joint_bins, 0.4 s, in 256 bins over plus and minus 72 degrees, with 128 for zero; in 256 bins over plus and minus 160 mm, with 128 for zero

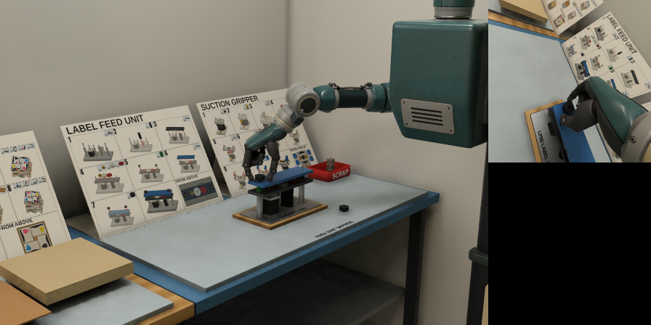R joints 59 37 -73 103 51 -58 23, 543 -5 135, 1 0 -100, 74 67 1, 19, tips 14 23 124, 15 69 126, 7 44 68, -10 43 59, -22 40 54. Torso joints 768. Base. Camera -529 1175 597, 67 -70 -26, -72 -69 0

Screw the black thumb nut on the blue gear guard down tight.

136 122 127 102 191 123 27 50 128 128 128 128 129 128 128 128 129 128 127 132 128 128 129 128 128 128 128
